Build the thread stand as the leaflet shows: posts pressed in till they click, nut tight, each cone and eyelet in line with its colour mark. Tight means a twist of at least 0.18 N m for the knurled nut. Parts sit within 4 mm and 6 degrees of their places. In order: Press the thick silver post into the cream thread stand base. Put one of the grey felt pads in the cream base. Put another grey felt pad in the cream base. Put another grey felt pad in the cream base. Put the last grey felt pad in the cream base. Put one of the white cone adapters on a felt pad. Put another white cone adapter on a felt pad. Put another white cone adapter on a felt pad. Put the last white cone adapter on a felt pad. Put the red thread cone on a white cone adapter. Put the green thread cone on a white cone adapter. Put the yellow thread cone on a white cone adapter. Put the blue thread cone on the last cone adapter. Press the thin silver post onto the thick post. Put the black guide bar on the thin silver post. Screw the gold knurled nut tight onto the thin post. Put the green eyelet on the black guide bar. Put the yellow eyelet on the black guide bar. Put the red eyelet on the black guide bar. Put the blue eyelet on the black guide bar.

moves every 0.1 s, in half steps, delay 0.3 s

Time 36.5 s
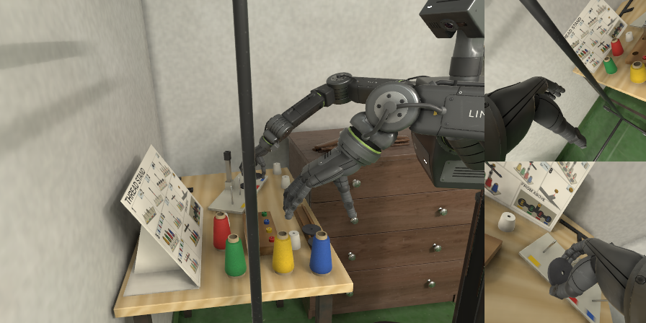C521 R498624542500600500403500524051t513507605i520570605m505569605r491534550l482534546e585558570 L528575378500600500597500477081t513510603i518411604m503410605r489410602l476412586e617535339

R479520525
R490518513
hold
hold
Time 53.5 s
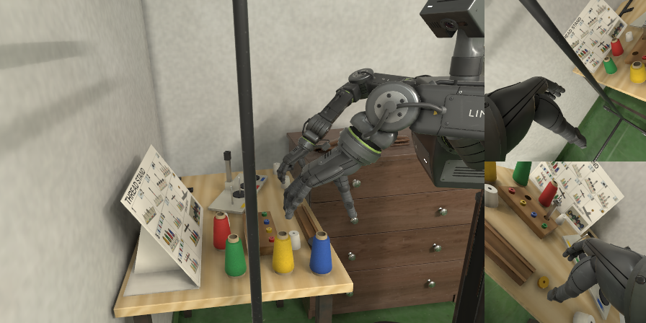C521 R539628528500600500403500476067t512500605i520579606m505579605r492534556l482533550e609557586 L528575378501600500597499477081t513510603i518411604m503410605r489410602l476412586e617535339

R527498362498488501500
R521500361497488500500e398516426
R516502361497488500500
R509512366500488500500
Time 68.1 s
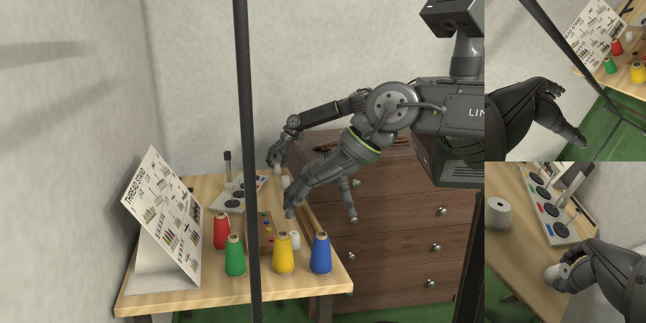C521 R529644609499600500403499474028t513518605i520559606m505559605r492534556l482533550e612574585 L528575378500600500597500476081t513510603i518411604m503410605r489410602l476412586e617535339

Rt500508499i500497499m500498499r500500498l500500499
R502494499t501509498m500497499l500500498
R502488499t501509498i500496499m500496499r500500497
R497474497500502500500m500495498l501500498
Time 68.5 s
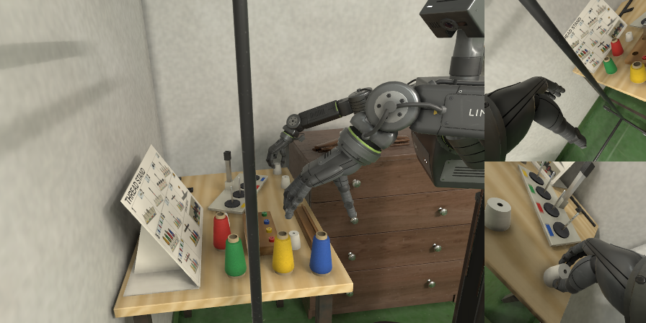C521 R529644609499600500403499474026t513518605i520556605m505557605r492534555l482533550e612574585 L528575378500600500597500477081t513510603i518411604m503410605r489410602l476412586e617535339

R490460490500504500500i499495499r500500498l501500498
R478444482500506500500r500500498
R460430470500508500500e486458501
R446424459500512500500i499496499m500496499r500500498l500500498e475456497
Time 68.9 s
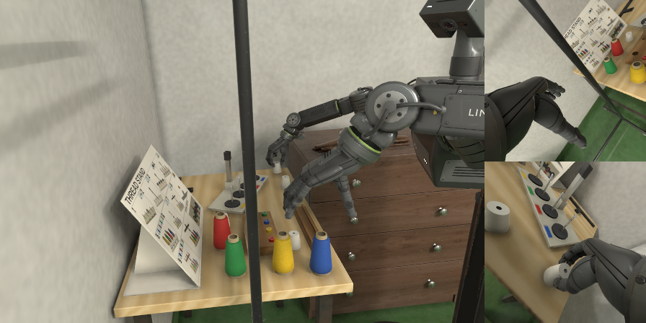C521 R528641608499600500403499475025t513519604i520556605m506557605r492534552l483533547e613572586 L528575378500600500597500476081t513510603i518411604m503410605r489410602l476412586e617535339

R429424447500514500500
R421430441500516500500
R418442441500516500500
R425456445500514500500r500501499l500501499
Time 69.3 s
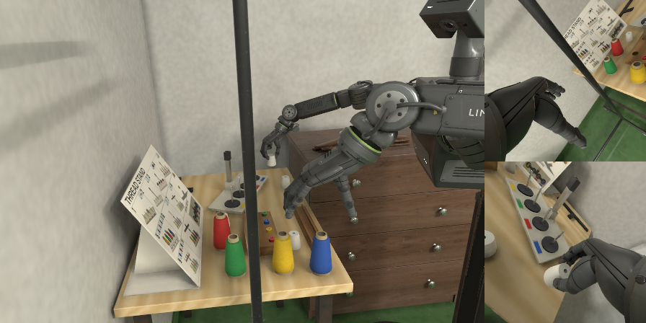C521 R519629602500600500402500481025t513519604i520556605m506557605r492534550l482533545e609566586 L528575378500600500597500477081t513510603i518411604m503410605r489410602l476412586e617535339

R436470454500510500500
R454482465
R471492477500504503500
R486498489r500501499l500501500
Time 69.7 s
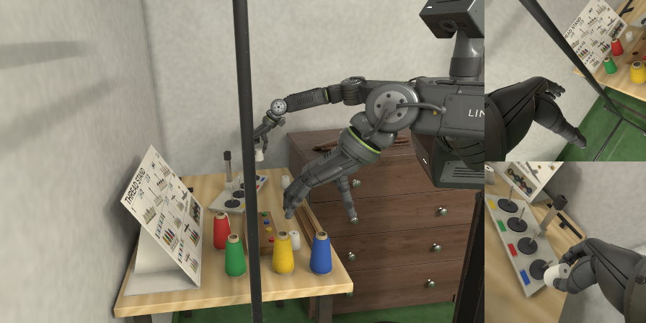C521 R506621593500600500401500489025t513519604i520556605m506557605r492534549l482534544e600562581 L528575378501600500597500476081t513510603i518411604m503410605r489410602l476412586e617535339

hold
hold
hold
hold
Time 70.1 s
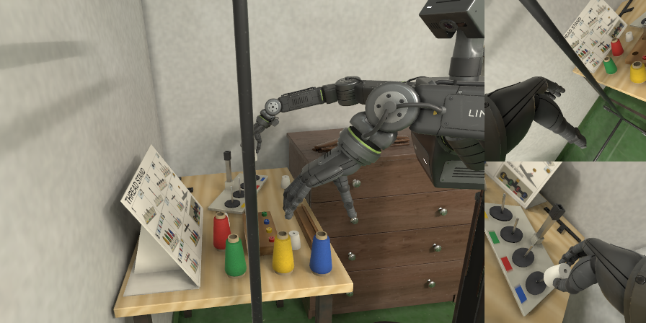C521 R502620590499600500400499491025t513519604i520556605m506557605r492535548l482534544e596562579 L528575378500600500597500476081t513510603i518411604m503410605r489410602l476412586e617535339

R502498499
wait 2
R502500499
R500502497
R500504497
R500508497
R502512499
R504518499
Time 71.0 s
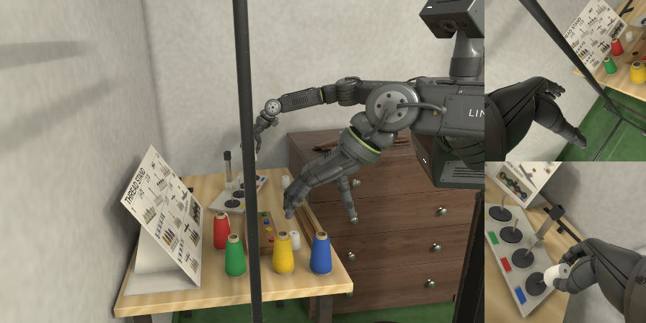C521 R501620589499600500400499491025t513519604i520556605m506557605r492535548l482535544e596562579 L528575378500600500597500477081t513510603i518411604m503410605r489410602l476412586e617535339

R504534499
R502552499
R502570499
R500574500e485536481
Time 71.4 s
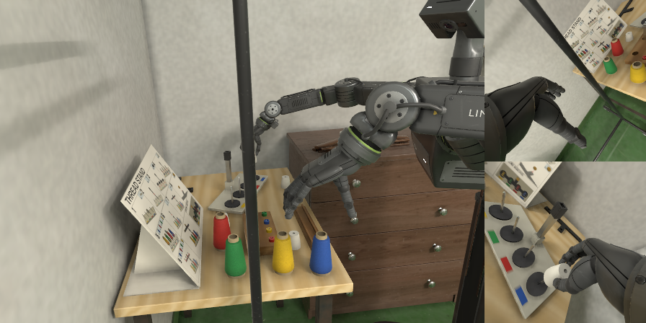C521 R501623589499600500400499491025t513519604i520556605m506557605r492535548l482535544e596564579 L528575378500600500597500476081t513510603i518411604m503410605r489410602l476412586e617535339

R503566500
R503548500
R503528500
hold
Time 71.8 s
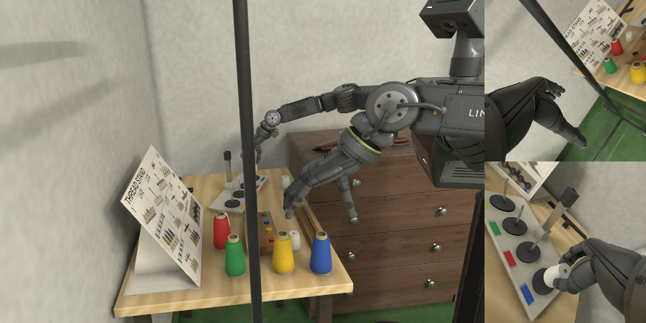C521 R501634589499600500400499491025t513519604i520556605m506557605r492535548l482535544e593570576 L528575378501600500597500476081t513510603i518411604m503410605r489410602l476412586e617535339

hold
hold
Rt501506499i500497499m500497499
Rt500502500i500499500m500499500
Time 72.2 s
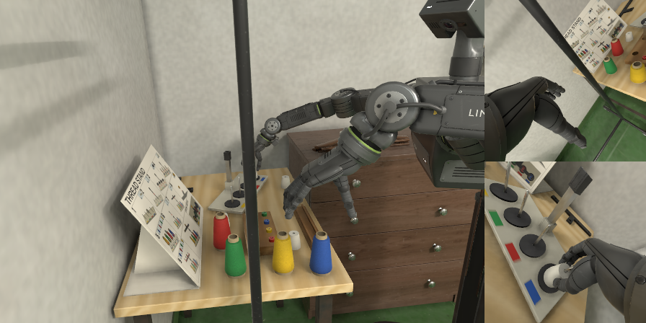C521 R501639589499600500400499491025t513519604i520556605m506557605r492535548l482535544e592572575 L528575378500600500597500476081t513510603i518411604m503410605r489410602l476412586e617535339

Rt500499500i500501500m500501500
Rt500499500i500501500m500502500
Rt500498500i500502500m500502500
Rt500498500i500503500m500503500
R503492500t500495500i500507500m500506500r500500501l500500501
R503482500i500508500m500506500r500500503
R504462499498502501500t500498500l501498503
R509444495500504500500r500500503
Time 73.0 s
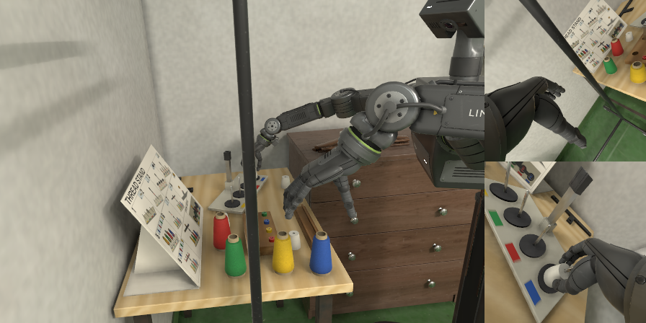C521 R501639589499600500400499491031t513516604i520559606m506560605r492535548l482535544e593572575 L528575378501600500597500476081t513510603i518411604m503410605r489410602l476412586e617535339

R521430491500506500500r499500503l500499502
R535424482500508500500l500500501
R555438473500510500500l500500501e561440540
R573458463499512498500r500500501l500500501e573444536
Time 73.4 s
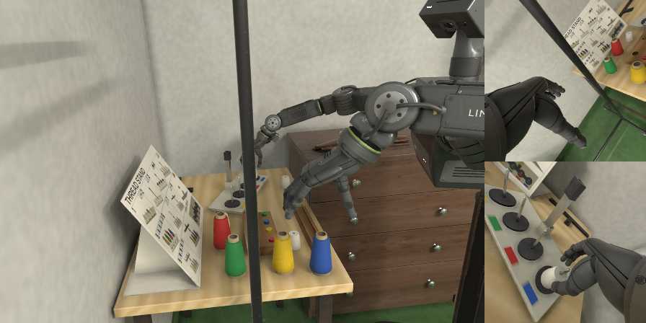C521 R502633589499600500400499492040t513513604i520566606m506565605r492535552l483533547e596566579 L528575378501600500597499476081t513510603i518411604m503410605r489410602l476412586e617535339

R593490453499512498500l500500501
R602518445499512498500l500500501
R601540443499512498500r500499501l500500501
R592552448499512498500l500500501
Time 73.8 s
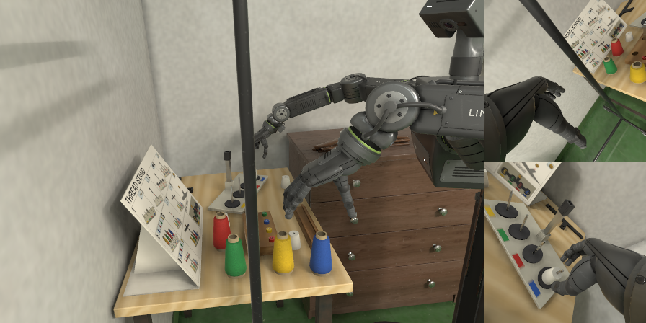C521 R511623584499600501400499499040t513513604i520566606m506565605r491535554l482533548e608557585 L528575378501600500597500476081t513510603i518411604m503410605r489410602l476412586e617535339

R577552458
R560546469499506498500r500499501
R539534478
R524524488
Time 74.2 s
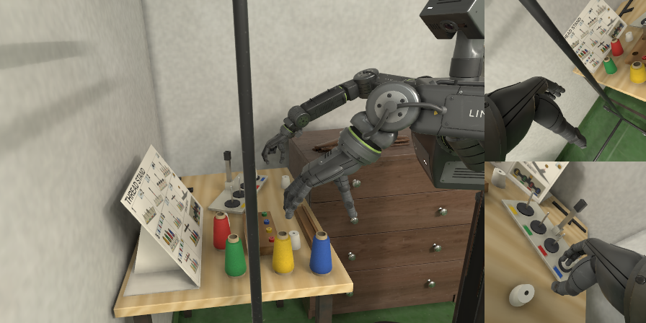C521 R527630575499600501400499506040t513513604i520566606m506565605r491534555l482533549e620559589 L528574378500600500597500476081t513510603i518411604m503410605r489410602l476412586e617535339

R512512493499502498500
hold
hold
hold
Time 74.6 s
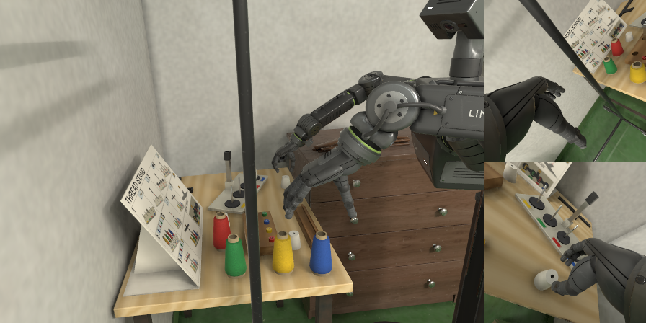C521 R534635572499600501400499508040t513513604i520566606m506565605r491534556l482533550e623561590 L528575378501600500597500476081t513510603i518411604m503411605r489410602l476412586e617535339

R503500500
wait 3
R502516499
R502532499
R502544499
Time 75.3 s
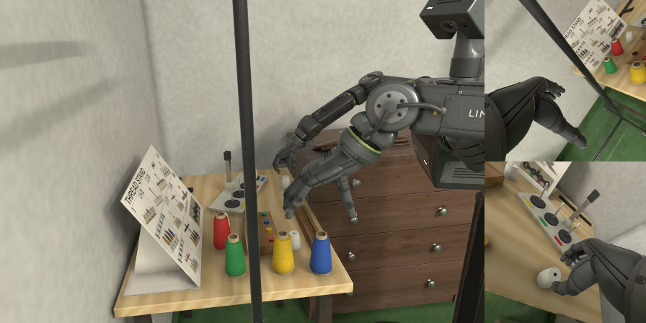C521 R534636572500600500400500509040t513513604i520566606m506565605r491534556l482533550e623561590 L528575378500600500597500476081t513510603i518411604m503410605r489410602l476412586e617535339

R500542500
R502528499
hold
hold
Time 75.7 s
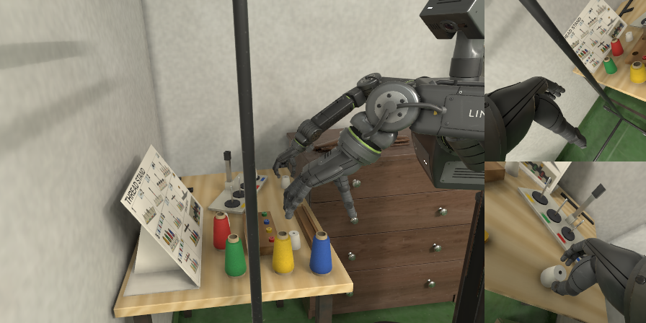C521 R534643572500600500400500509040t513513604i520566606m506565605r491534556l482533550e620563589 L528575378500600500597500476081t513510603i518411604m503410605r489410602l476412586e617535339

hold
Rt500503500i500497500m500497500
Rt500505500i500494500m500495500
Rm500495500
Rt500504500i500494500m500495500
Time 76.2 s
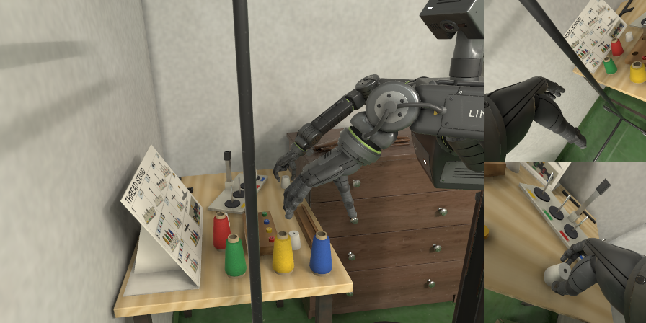C521 R534644572500600500400500509037t513514604i520565606m506564605r491534556l482533550e620564589 L528575378500600500597500477081t513510603i518411604m503410605r489410602l476412586e617535339

Rt500504500i500494500m500495500
Rt500504500i500494500m500494500
Rt499500500i500498500m500499500
Rt500505499i499498499m500498499r500500499
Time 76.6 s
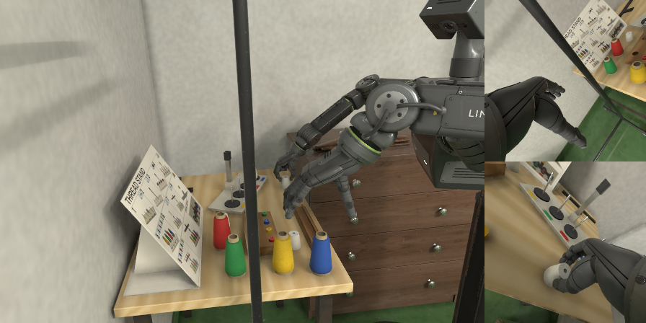C521 R534644572500600500400500509028t513518605i520558606m506559606r491534556l482533550e620564589 L528575378500600500597500476081t513510603i518411604m503411605r489410602l476412586e617535339

R500494500t500509498i499497499m499497498r500500497l501500498
R497488500t501509498
R488474494t501509498i500495499m500495499
R477462488500502500500t500506499i500496499m500496499r500500498l500500498e485482497
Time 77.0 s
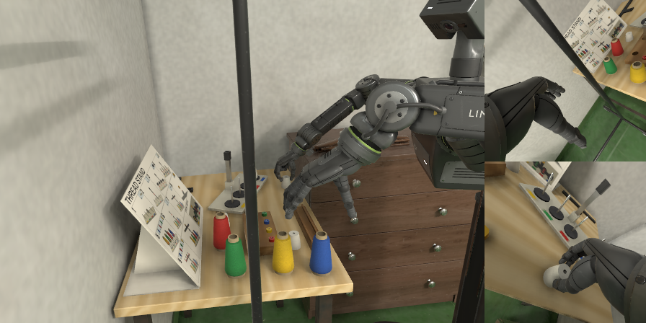C521 R534644572500600500400500509026t513518605i520557605m506558605r491534555l482533549e620564589 L528575378500600500597500476081t513510603i518411604m503410605r489410602l476412586e617535339

R461450478500504500500r500500498e468478492
R448444468500508500500i499497499e453478487
R432442455500510500500r500501499l500501499e438480481
R422442445501510502500e426480473
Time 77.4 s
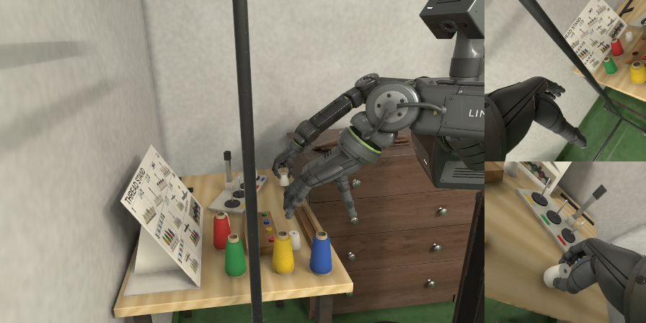C521 R529637569500600500401500510025t513519604i520556605m505558605r491533552l482533546e618561589 L528575378500600500597500477081t513510603i518411604m503410605r489410602l476412586e617535339

R415444440501510502500e417480465
R411446441501510502500e413478457
R407450447500512500500
R404454455500512500500
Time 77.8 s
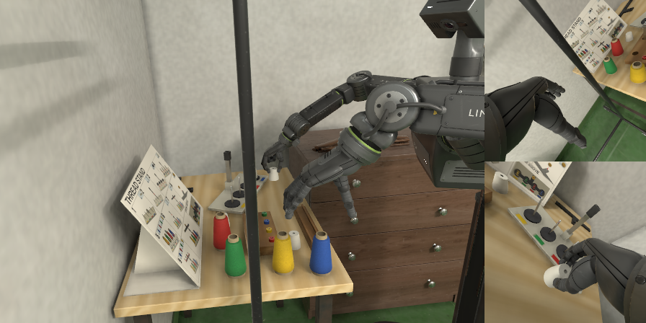C521 R517629561500600500401500515025t513519604i520556605m505558605r492534551l482534546e606558585 L528575378501600500597499477081t513510603i518411604m503410605r489410602l476412586e617535339

R405462466500510503500t500507499r500501499
R411472477500508503500t500508499m500496499l500500499
R426484488500506503500r500501498
R442492496501506502500t500508498
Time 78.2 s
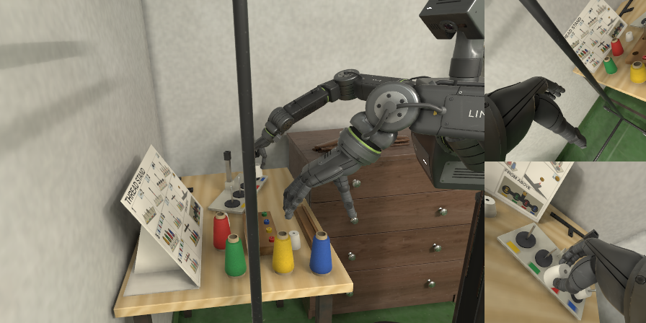C521 R499621553500600500403500523025t513519604i520556605m505558605r492535550l482534546e591555575 L527575378500600500597500477081t513510603i518411604m503411605r489410602l476412586e617535339

R463500502
R478504505m500495498l501501499
R491504505
Rt499505499m500496499
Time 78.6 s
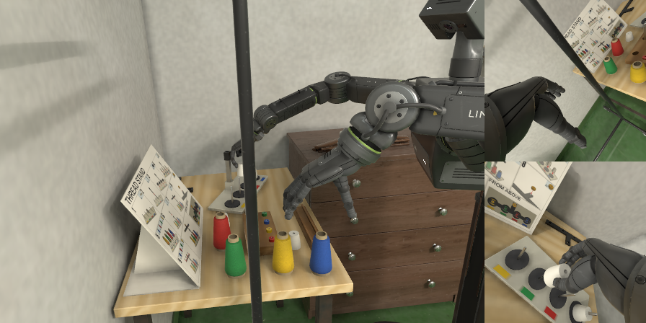C521 R489619552500600500403500525025t513520604i520556605m505558606r492535549l482534545e582556568 L527575378500600500597500477081t513510603i518411604m503410605r489410602l476412586e617535339

R501500502l500500501
Ri500498500r500500501l500499501
Rt500506499
hold
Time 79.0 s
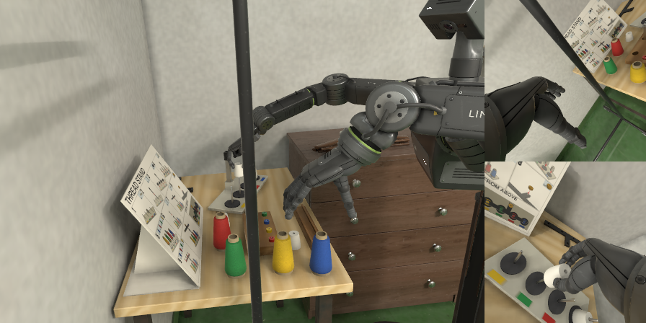C521 R488620552500600501403500526025t513519604i520556605m505558605r492535549l482535544e581557567 L528575378500600500597500477081t513510603i518411604m503411605r489410602l476412586e617535339

hold
R502500499501500502500
R502502496503500503500
R502504496
R502506499
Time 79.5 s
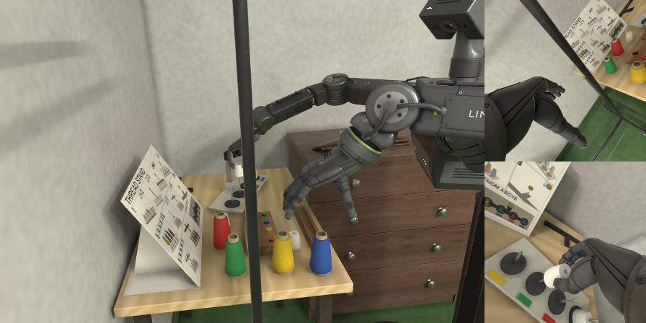C521 R488620552500600501403499526025t512519604i520556606m505558606r492535550l482534545e581557567 L528575378501600500597500477081t513510603i518411604m503410605r489410602l476412586e617535339

R503510500
R503518500
R503536500e494512492
R501552502
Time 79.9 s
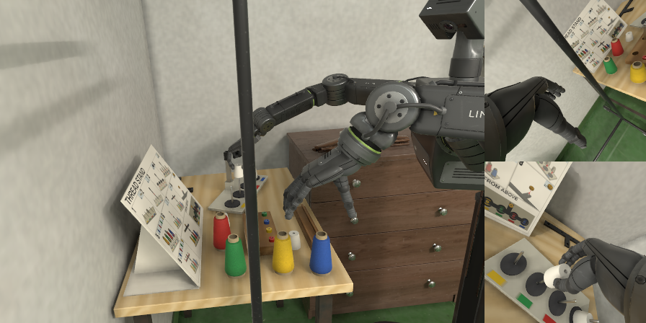C521 R488621551498600502403498526025t512519604i520556606m505558606r492535550l482534545e581558567 L528575378501600500597500476081t513510603i518411604m503410605r489410602l476412586e617535339

R501568502
R503576500
R503566500
R503548500
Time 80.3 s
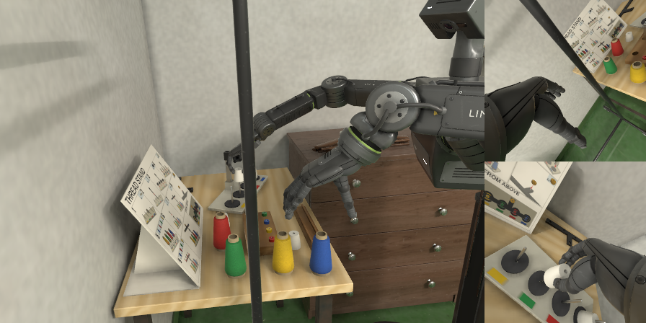C521 R488627551499600502403498525025t512519604i520556606m505558606r492535550l482534545e580561565 L528575378501600500597500477081t513510603i518411604m503411605r489410602l476412586e617535339

R503526500
hold
R503502500
hold
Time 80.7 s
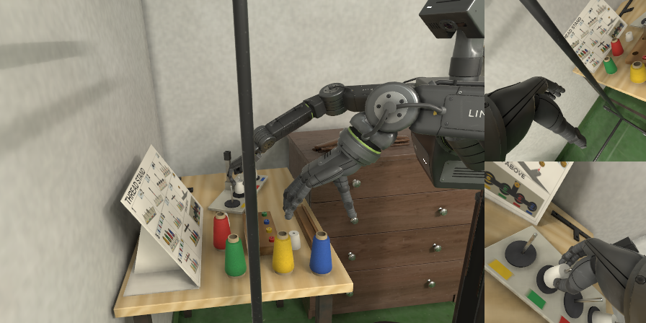C521 R488639551499600502403498525025t512519604i520556606m505558606r492535550l482534545e579567563 L528575378501600500597500477081t513510603i518411604m503410605r489410602l476412586e617535339

hold
Rt500503500i500499500m500498500
Rt501500500i500501500m500499500
Rt500499500m500501500
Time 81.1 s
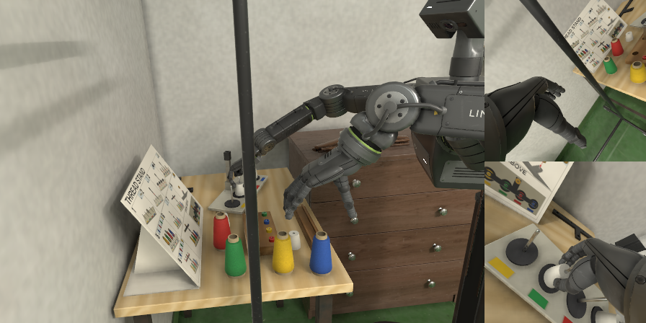C521 R488639551498600502403498526025t512519604i520556605m505558606r492535550l482534545e579567563 L528575378500600500597500477081t513510603i518411604m503411605r489410602l476412586e617535339

Rt500498500i500502500m500502500
Rt500498500i500503500m500503500
R501498502t500497500i500503500m500503500
R501492502t500495500i500508500m500506500r500500502l500500501
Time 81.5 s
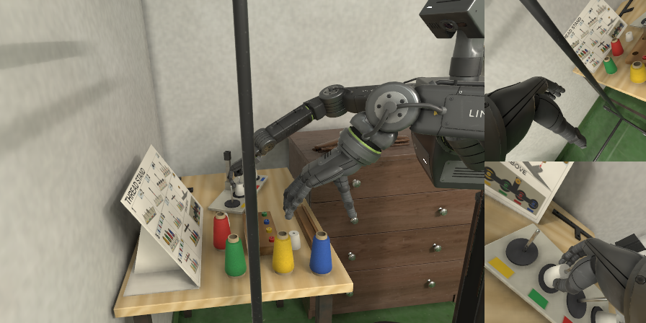C521 R488639551498600502403498526028t513518605i520557606m505559606r492535550l482534545e579567563 L528575378501600500597500477081t513510603i518411604m503410605r489410602l476412586e617535339

R503484500t500497500r500498503l500500502
R505468496500496500500t500498500l500500503
R506450492500490500500m500501499r500499503
R513434481500482500500e512460518
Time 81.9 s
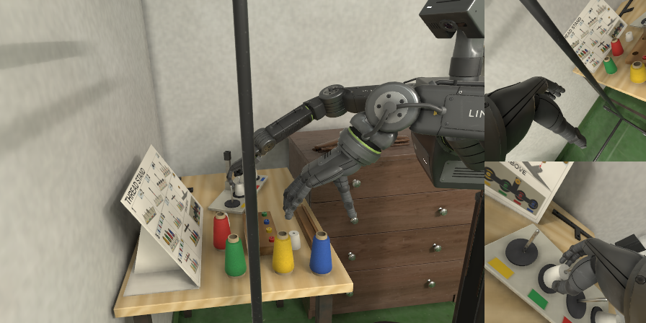C521 R487638551498600502403498526038t512514605i520564606m505564606r492535551l482534546e579566563 L528575378501600500597500476081t513510603i518411604m503411605r489410602l476412586e617535339

R523422468500474500500r500500502l500500501e517454525
R535422451499468498500l500500501e527452527
R548428435499462498500r500500501e527456527
R559442421499460498500
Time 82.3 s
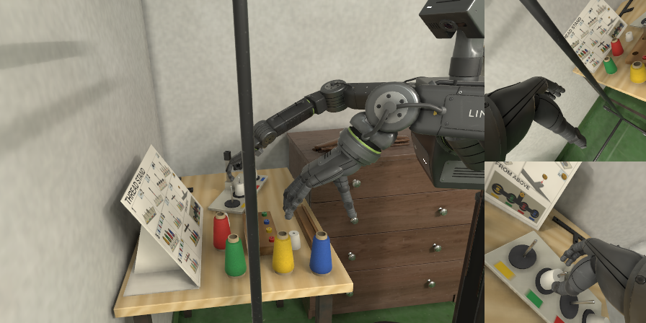C521 R489628548498600502401498517040t512513605i520566606m505565605r492534554l482534548e581561567 L528575378501600500597499476081t513510603i518411604m503411605r489410602l476412586e617535339

R570454412499458498500l501499501
R578464408499458498500
R583470409497458497500
R589474409497458497500e524478517
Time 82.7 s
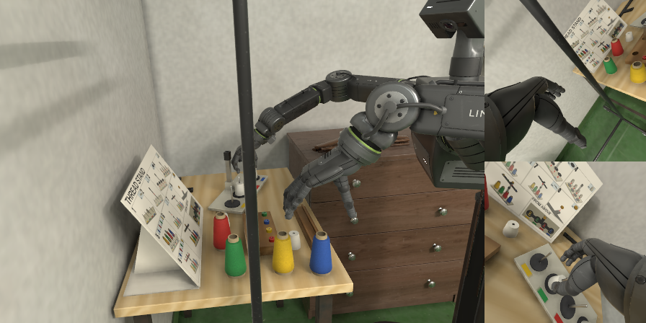C521 R498618536498600502400498494040t512513605i520566606m505565605r492534555l482534549e586554571 L528575378501600500597499476081t513510603i518411604m503411605r489410602l476412586e617535339

R590474411497458497500
R592476410497458497500
R590478411499460498500
R584484416499462498500
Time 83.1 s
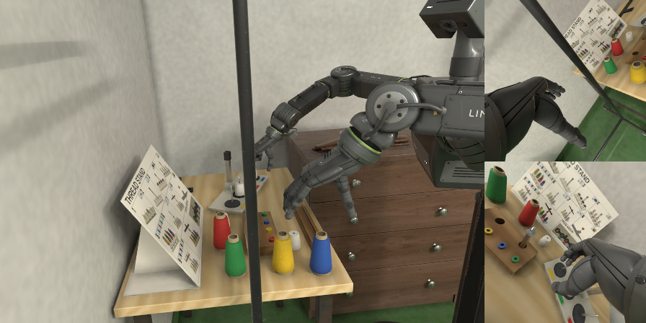C521 R512613520498600501405498470040t512513605i520566606m505565605r492534555l482533550e591550575 L528575378501600500597500476081t513510603i518411604m503411605r489410602l476412586e617535339

R577488424499466498500
R565496437497472497500e495490494
R551502448497478497500e491494492
R533506465499486498500
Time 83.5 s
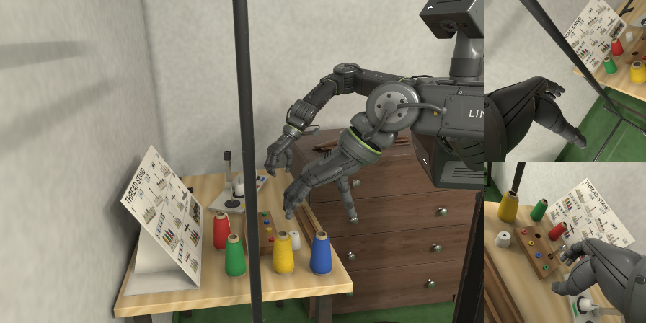C521 R527610504498600500415499448040t512513605i520566606m505565605r492534555l482533550e592549576 L528575378501600500597500476081t513510603i518411604m503410605r489410602l476412586e617535339

R522506479499492498500
R512504490
hold
hold
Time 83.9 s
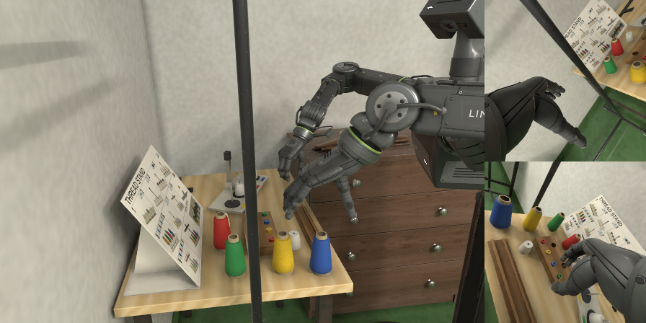C521 R533610499499600500419499441040t512513605i520566606m505565605r492534555l482533550e591548575 L528575378501600500597499476081t513510603i518411604m503410605r489410602l476412586e617535339

hold
hold
B501504505
B502514519
B503527535
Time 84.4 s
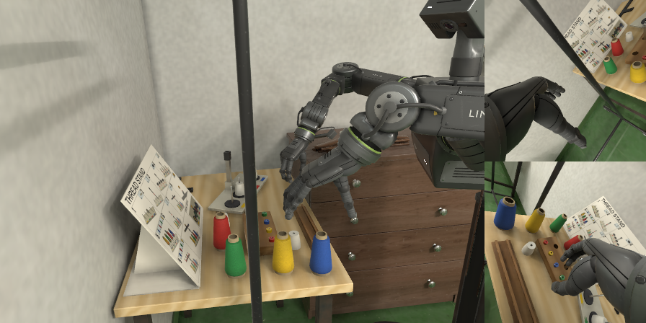C521 R533611498500600500419500441040t512513605i520566606m505565605r492534555l482533550e590548574 L528575378501600500597500476081t513510603i518411604m503410605r489410602l476412586e617535339

B504534545
B504532542
B502522529
hold
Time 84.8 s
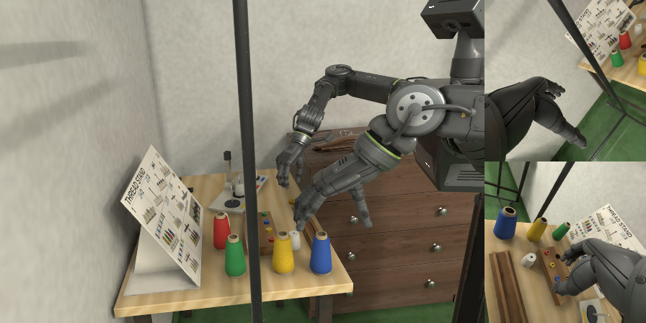C521 R527611479500600499425499434040t512513605i520566606m505565605r492534555l482533550e577548560 L532574359501600500599499485081t513510603i518411604m503410605r489410602l476412586e625535328

hold
hold
hold
hold
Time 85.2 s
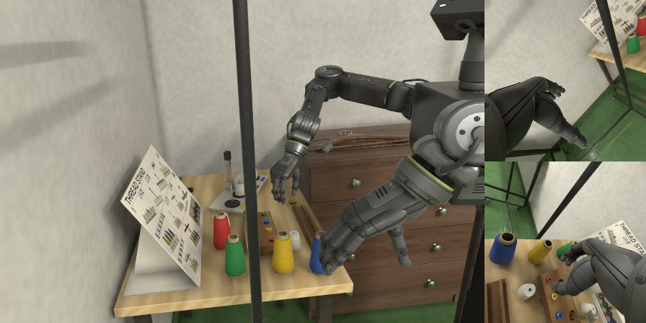C521 R524611467500600499429499430040t512513605i520566606m505565605r492534555l482533550e571548552 L536574348500600500600500491081t513510603i518411604m503411605r489410602l476412586e630535322

hold
hold
hold
hold
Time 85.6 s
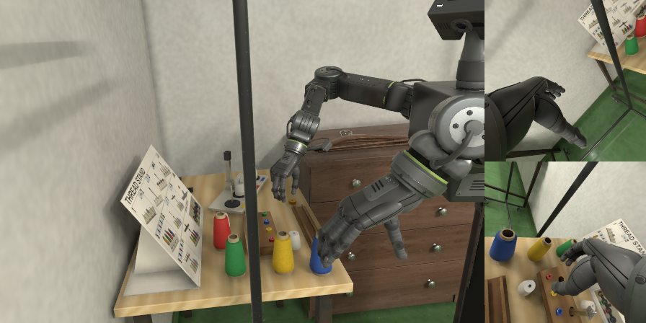C521 R524611467500600500428500430040t512513605i520566606m505565605r492534555l482533550e570548551 L535575348501600500600499490081t513510603i518411604m503410605r489410602l476412586e630535322

hold
hold
hold
R504506502500498500500
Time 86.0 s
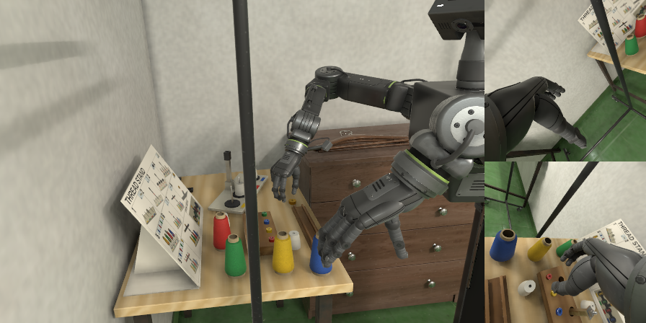C521 R524611468500600499428499430040t512513605i520566606m505565605r492534555l482533550e570548551 L535575348500600500600500490081t513510603i518411604m503410605r489410602l476412586e630535322

R504514502
R505528503500494500500
R507540502500492500500
R510556502500488500500
